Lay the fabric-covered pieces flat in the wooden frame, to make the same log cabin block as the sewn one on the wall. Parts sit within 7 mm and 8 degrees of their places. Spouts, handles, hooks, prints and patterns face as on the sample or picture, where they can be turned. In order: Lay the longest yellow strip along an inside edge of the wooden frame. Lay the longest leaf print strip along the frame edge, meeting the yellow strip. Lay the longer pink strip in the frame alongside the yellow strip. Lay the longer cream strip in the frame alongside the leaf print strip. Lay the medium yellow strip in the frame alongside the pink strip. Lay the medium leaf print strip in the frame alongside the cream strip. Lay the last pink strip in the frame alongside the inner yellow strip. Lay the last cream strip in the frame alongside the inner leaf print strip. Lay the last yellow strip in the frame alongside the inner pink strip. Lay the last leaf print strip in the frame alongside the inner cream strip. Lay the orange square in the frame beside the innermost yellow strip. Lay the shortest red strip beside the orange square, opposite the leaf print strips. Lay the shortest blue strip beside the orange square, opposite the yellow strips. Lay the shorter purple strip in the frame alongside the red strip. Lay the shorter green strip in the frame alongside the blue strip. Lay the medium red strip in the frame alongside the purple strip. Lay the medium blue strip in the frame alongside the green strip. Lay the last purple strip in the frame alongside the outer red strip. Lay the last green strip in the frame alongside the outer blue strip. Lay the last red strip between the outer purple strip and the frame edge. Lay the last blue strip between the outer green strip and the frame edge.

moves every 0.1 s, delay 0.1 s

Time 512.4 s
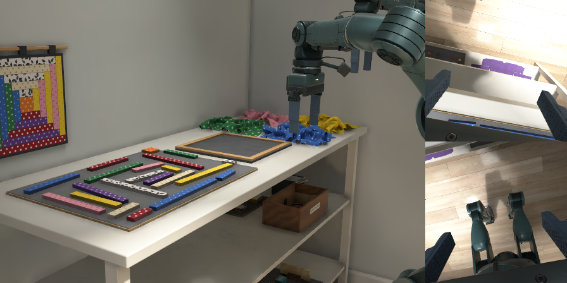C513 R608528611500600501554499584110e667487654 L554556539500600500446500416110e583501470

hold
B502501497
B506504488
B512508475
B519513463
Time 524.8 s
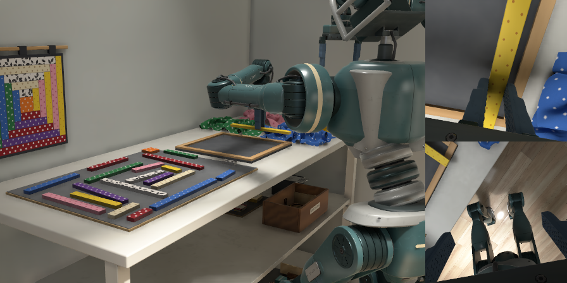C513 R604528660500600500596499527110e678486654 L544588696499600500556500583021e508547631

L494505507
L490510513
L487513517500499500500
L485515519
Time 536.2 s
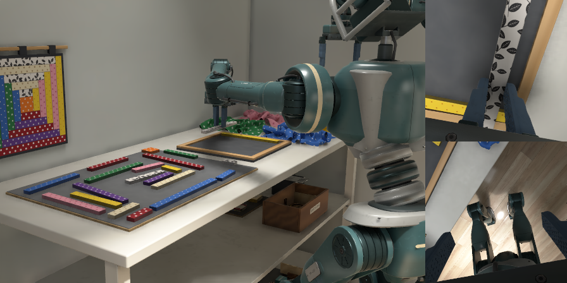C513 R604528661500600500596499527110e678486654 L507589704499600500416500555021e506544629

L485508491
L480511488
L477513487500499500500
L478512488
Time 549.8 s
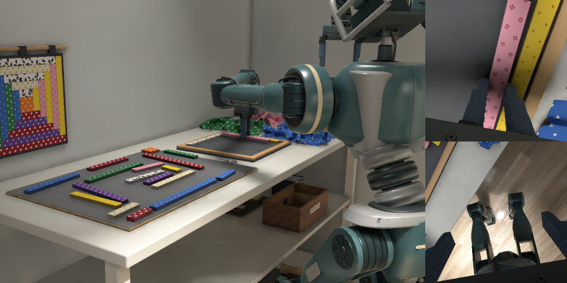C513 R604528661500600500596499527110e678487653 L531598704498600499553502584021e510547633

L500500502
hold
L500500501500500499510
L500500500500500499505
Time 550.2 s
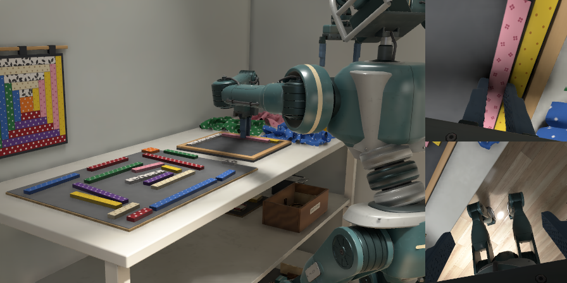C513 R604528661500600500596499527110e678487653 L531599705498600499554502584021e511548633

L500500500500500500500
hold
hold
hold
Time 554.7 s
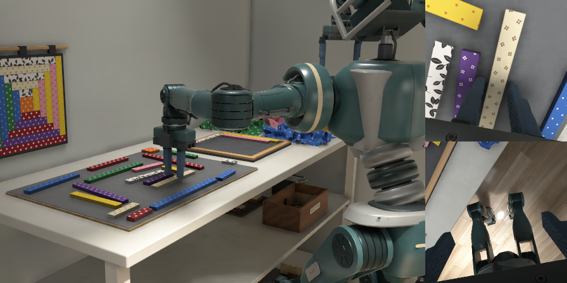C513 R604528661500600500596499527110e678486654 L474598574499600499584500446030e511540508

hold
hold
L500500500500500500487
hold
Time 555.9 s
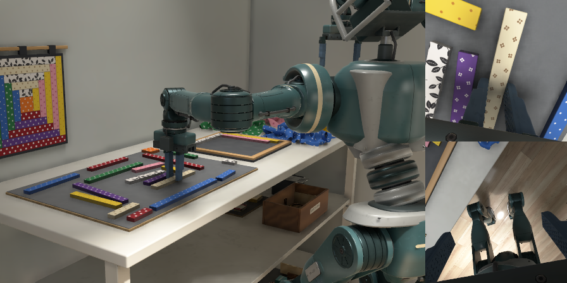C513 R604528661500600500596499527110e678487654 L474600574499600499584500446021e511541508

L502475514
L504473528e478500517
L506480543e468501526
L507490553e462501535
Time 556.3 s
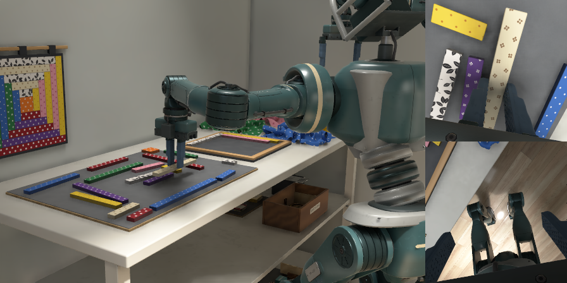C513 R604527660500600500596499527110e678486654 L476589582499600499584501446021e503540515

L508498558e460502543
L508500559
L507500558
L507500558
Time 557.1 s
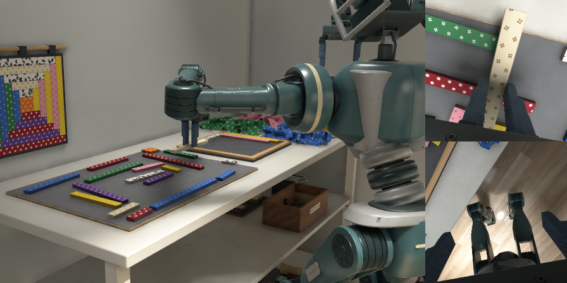C513 R604528661500600500596499527110e678486653 L483588627499600499584500446021e481542553

L508499558501501500500
Re499500500 L508499559e499501558
L507500559
L507500558501500500500
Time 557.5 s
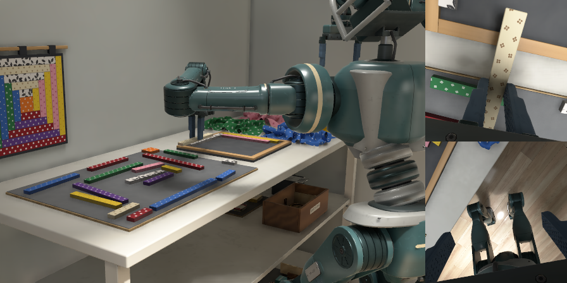C513 R604528660501600501596499527110e678487653 L488588651499600499584500445021e480544577

L507500557
L506499554
L505500545
L504500533
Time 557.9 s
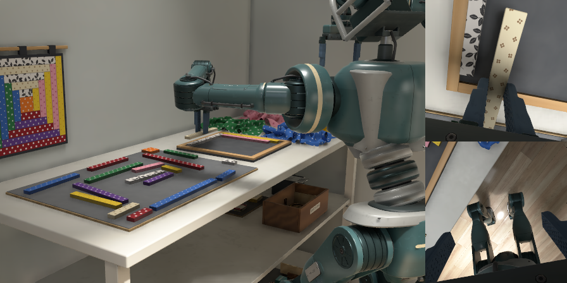C513 R604528661500600500596499527110e678487653 L492588677499600499584500446021e487544605

L501500517
L500500506
L499500500
hold
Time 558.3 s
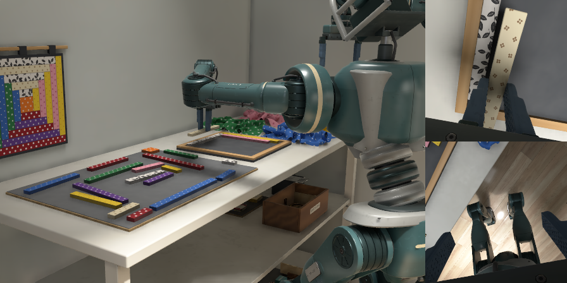C513 R604528660500600500596499527110e678487653 L493588684499600500584501445021e489543609

L500500500
L502502504
L504505508
L508509515
L512512520
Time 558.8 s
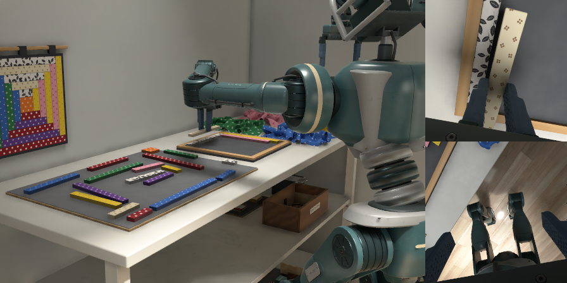C513 R604528660500600500596499527110e678487653 L494589685499600500584501445021e490544610

L514513523
L513513522501499500500
L509511517
L505509509
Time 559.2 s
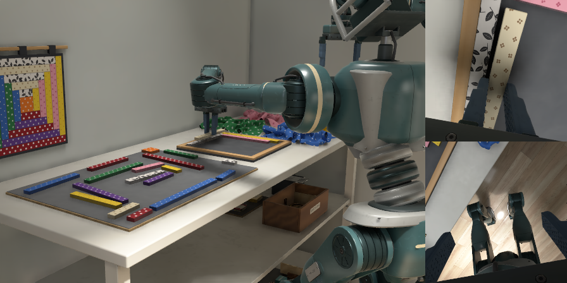C513 R604528661500600500596499527110e678487653 L499594694499600500584501446021e496545618

L502507504
L500507501
L500505502
L500503503
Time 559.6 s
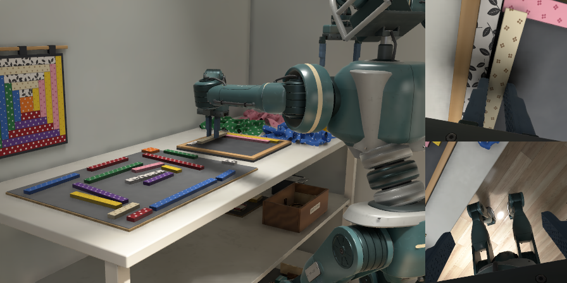C513 R604528661500600500596499527110e678487653 L501598696499600501584501446021e498547620

L499502503
L499501502
hold
L500500501500500500510
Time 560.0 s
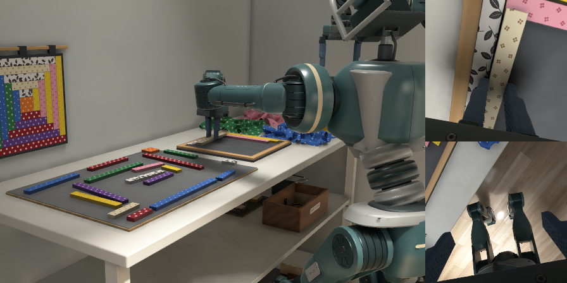C513 R604528660500600500596499527110e678487653 L500598697499600501584501446021e498547621

L500500501500500500505
hold
L500500500
hold
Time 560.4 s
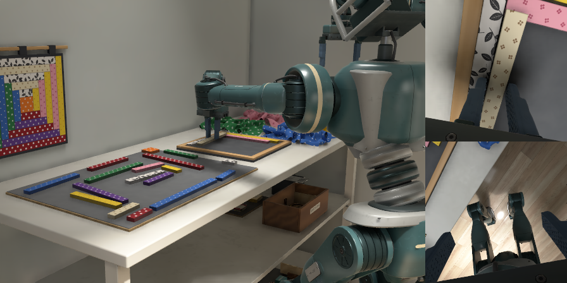C513 R604528661500600500596499527110e678487653 L500598697499600501584501446026e499547622

hold
L500500500501500500500
L500499499503501499491
hold
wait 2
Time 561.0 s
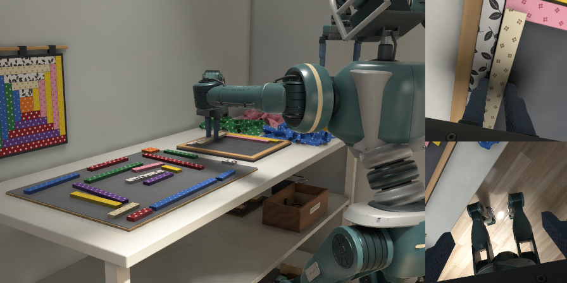C513 R604527660500600500596499527110e678487653 L500598697500600503584502445021e497547620

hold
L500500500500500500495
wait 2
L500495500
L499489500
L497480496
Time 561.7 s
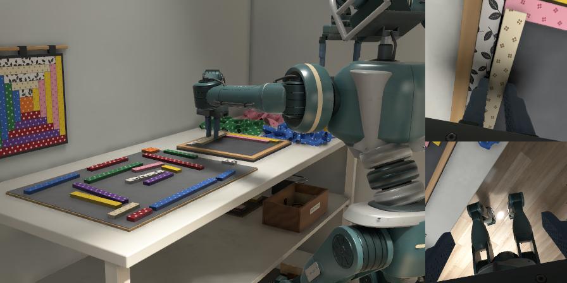C513 R604528661500600500596499527110e678487653 L500596697500600503584502445021e497546620

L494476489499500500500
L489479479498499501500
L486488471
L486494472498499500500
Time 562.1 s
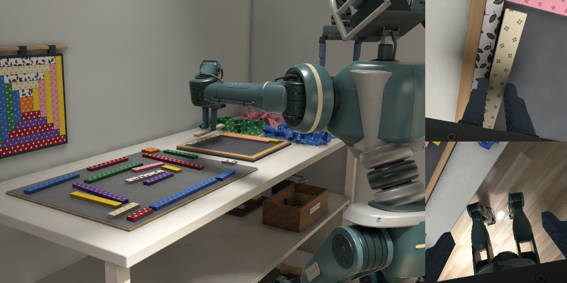C513 R604528661500600500596499527110e678487653 L496588690499600502584502446021e492543614

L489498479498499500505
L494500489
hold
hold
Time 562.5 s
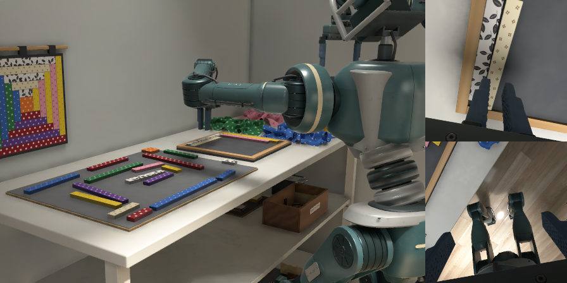C513 R604528661500600500596499527110e678487653 L493588684499600500585501447016e490543609

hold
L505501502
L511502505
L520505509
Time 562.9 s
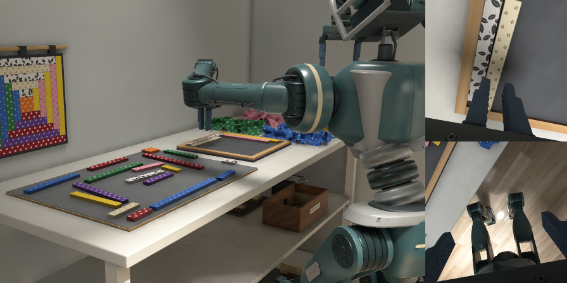C513 R604527660500600500596499527110e678487653 L495588685499600500585501447016e490544610

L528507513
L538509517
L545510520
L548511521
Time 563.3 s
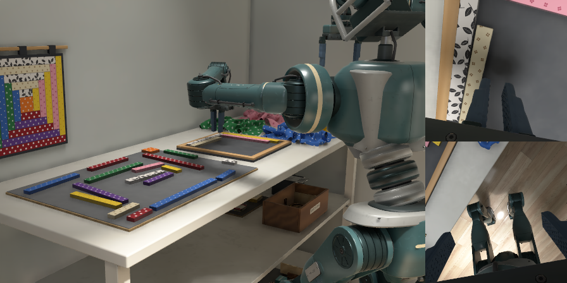C513 R604528660501600500596499527110e678487653 L510591691499600500585501447016e495545617

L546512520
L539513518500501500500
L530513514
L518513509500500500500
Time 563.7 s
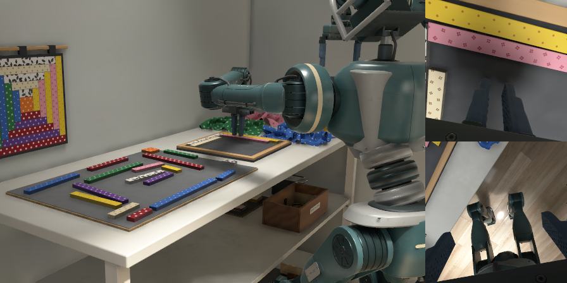C513 R604528661500600500596499527110e678487653 L525596697498600500584501446016e501547625

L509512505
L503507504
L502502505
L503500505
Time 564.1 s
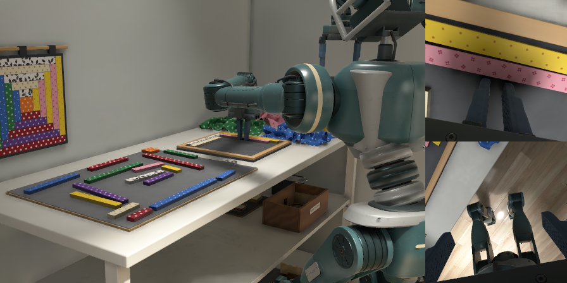C513 R604528660500600500596499527110e678487653 L529600700498600500584501446016e505549628

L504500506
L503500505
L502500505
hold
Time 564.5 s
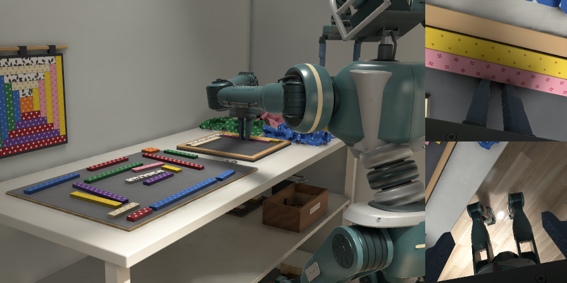C513 R604528661500600500596499527110e678487653 L531600702498600500584501446016e507549630

hold
hold
L498495498
L495489495
L486484489
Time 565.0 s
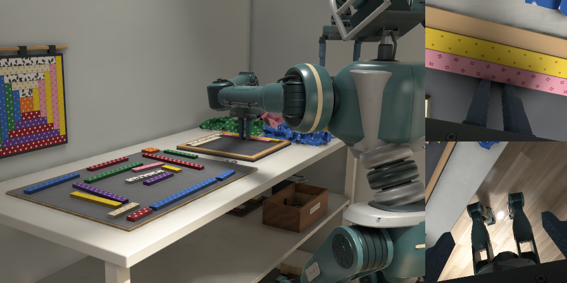C513 R604528661500600500596499527110e678487653 L530599702498600500584501446016e507549630

L477484483
L467489477
L461495472
L457499470
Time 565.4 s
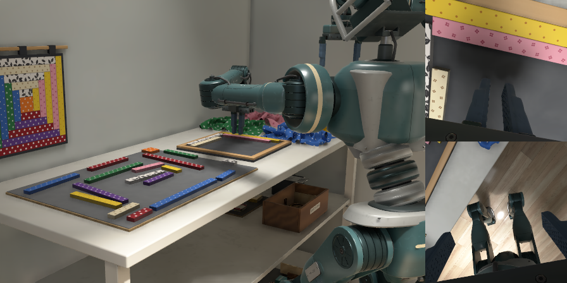C513 R604528661500600500596500527110e678487653 L519593694498600500584502446016e497546620

L457500470
L457500470
L458501470
L458501470
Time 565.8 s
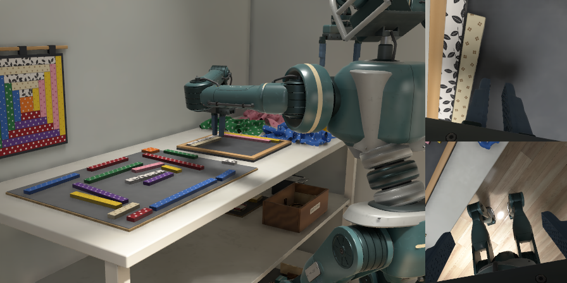C513 R604528661500600500596500527110e678487653 L503593684499600500584501446016e490546610

L458501470
L461501473
L467503477
L478506484
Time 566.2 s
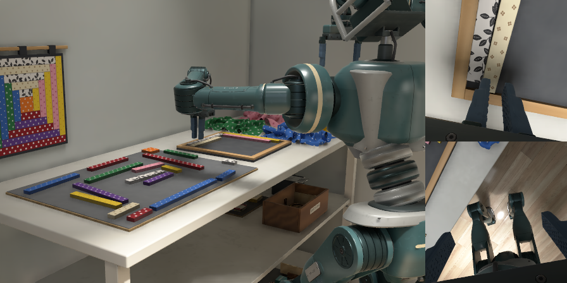C513 R604528660500600500596499527110e678487653 L486594672499600500584501446016e484546597

L488508491500500501500
L495506497
hold
hold
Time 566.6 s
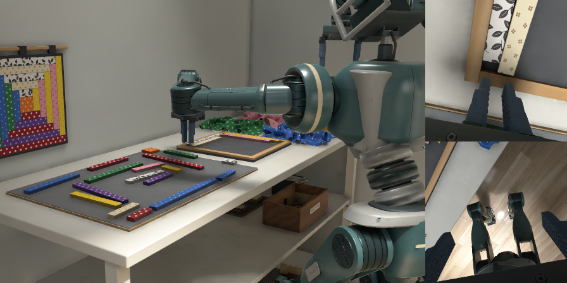C513 R604528661500600500596499527110e678487653 L479596668498600500584501446016e483547593

hold
L500503500
L500505501
L500507501
L501507500
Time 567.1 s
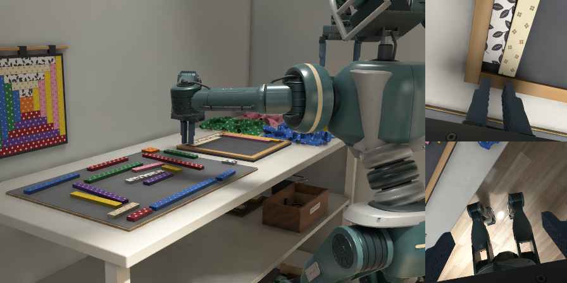C513 R604528661500600500596499527110e678487653 L479597668498600500584502446016e483547593

L501505500
L501502501
L502501503
L503500505
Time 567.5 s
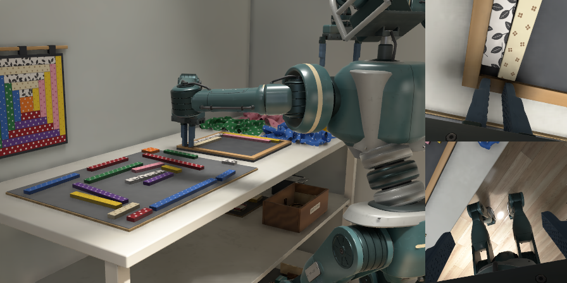C513 R604528660500600500596499527110e678487653 L479599668498600500584502446016e483548593

L503500506
L503500507
L504500507
L504500507
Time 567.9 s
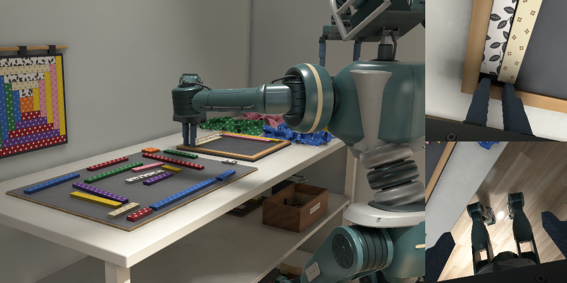C513 R604528661500600500596499527110e678487653 L481599671498600500584502446016e483548595

L504500506
L503500505
L502500504
L501500503
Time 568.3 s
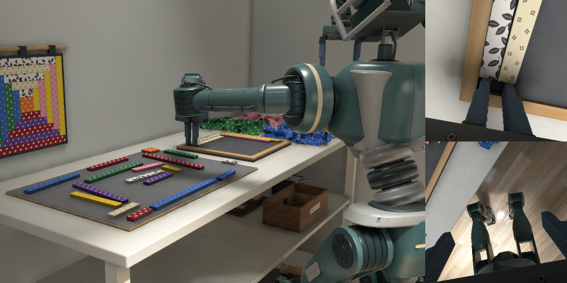C513 R604528661500600500596499527110e678487653 L482599673498600500584502446016e484548598

L501500502
hold
L501500499
L501500497
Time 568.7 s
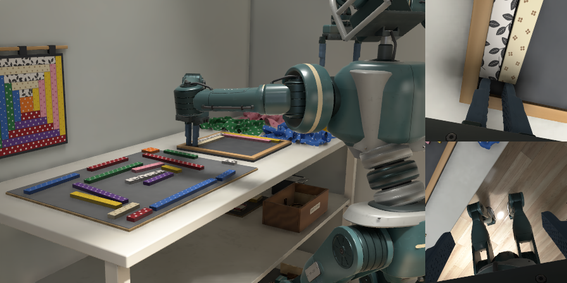C513 R604527660500600500596499527110e678487653 L483599674498600500584502446016e485548598

L505500494
L509500493
L511500493
L510500494
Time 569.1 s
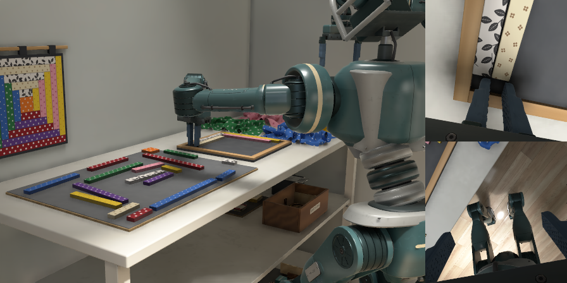C513 R604528661500600500596499527110e678487653 L485599672498600500584502446016e484548596

L508501498
L506501502
L505501505
L504501507
